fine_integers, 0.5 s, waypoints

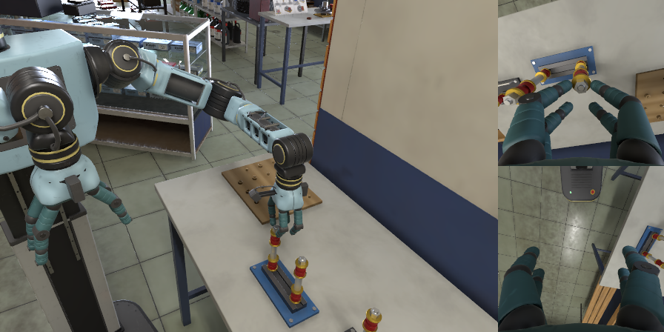R 412 -8 392, 0 0 -100, 0 100 0, 112, tips 19 -66 131, 19 66 131, -19 66 131, -19 -66 131. L 476 416 183, 0 0 -100, -90 44 0, 24, tips 19 20 131, 19 -20 131, -19 -20 131, -19 20 131. Base. Camera 883 -94 802, -60 57 -57, 67 74 3
41202,-811,39214,-3,-31395,21,11170,1861,-6584,13116,1857,6569,13122,-1857,6569,13122,-1857,-6569,13122,47565,41609,18264,16567,-26677,-27,2425,1868,2043,13148,1857,-2002,13108,-1857,-1987,13112,-1857,1983,13105,0,0,0

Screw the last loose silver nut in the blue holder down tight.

41183,-797,39216,-8,-31401,22,11170,1861,-6583,13116,1857,6567,13123,-1857,6567,13122,-1857,-6567,13122,45294,41160,18288,29664,-10325,-38,2375,1867,2038,13151,1857,-2010,13103,-1857,-1940,13129,-1857,2026,13084,40,-13,0
